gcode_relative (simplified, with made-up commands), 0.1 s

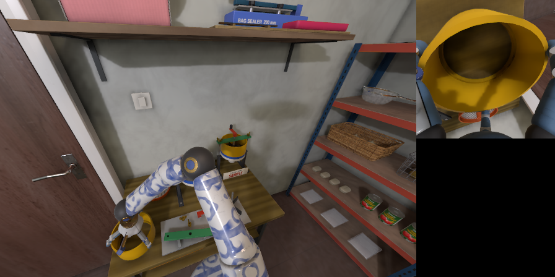R 434 348 906, 20 18 -96, 71 66 26, 142, tips 0 -95 136, 83 48 137, -84 48 137. Base. Camera 25 122 1622, 80 -27 -53, -32 -95 0

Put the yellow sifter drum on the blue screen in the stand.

G91 G1 X-0.8 Y-0.6 Z8.6 A0.2 B0.1 C-0.2 S142.1
M100 (index) -0.2 1.0 0.1
M100 (middle) 0.9 0.8 0.0
